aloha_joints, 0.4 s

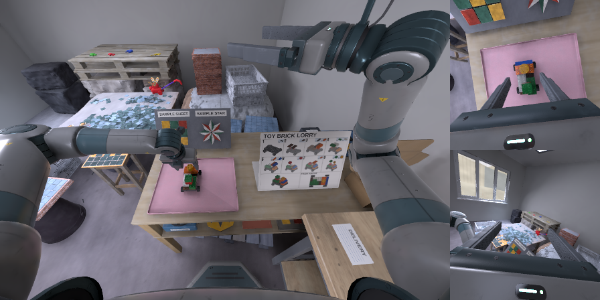R joints 65 30 -19 138 -120 77 28, 552 -60 630, 64 76 -7, 77 -64 9, 128. L joints 79 42 -96 125 -124 83 88, 552 178 141, 32 1 -95, 2 -100 0, 80. Torso joints 808. Head 0 47. Camera 135 0 712, 68 0 -73, 0 -100 0
[1.375, 0.740, -1.681, 2.189, -2.159, 1.441, 1.535, 0.63, 1.131, 0.517, -0.333, 2.411, -2.092, 1.339, 0.483, 1.00, 0.808, 0.001, 0.822]

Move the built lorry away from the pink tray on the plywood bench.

[1.362, 0.739, -1.691, 2.181, -2.176, 1.430, 1.537, 0.63, 1.130, 0.517, -0.333, 2.412, -2.093, 1.339, 0.484, 1.00, 0.808, 0.002, 0.822]
